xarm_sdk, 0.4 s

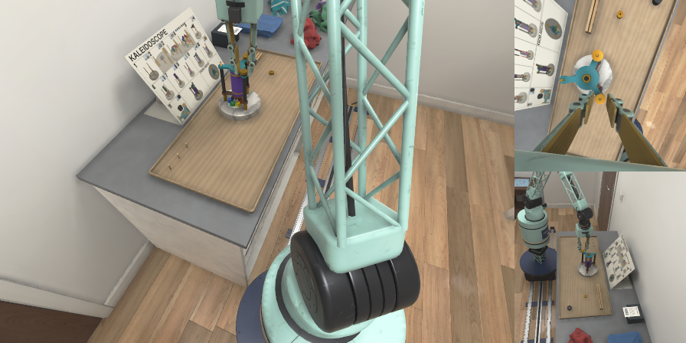R 695 -276 226, 0 -1 -100, -79 -62 0, 33. Base. Camera 37 166 718, 46 -35 -82, -61 -79 0
arm.set_servo_cartesian([695.2, -276.4, 226.0, 179.8, -0.3, -51.8])
arm.set_gripper_position(161)
base.move(0.0, 0.0, 0.0)

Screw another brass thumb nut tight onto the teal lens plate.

arm.set_servo_cartesian([695.2, -276.6, 225.9, 179.7, -0.3, -14.8])
arm.set_gripper_position(159)
base.move(0.1, -0.1, 0.0)
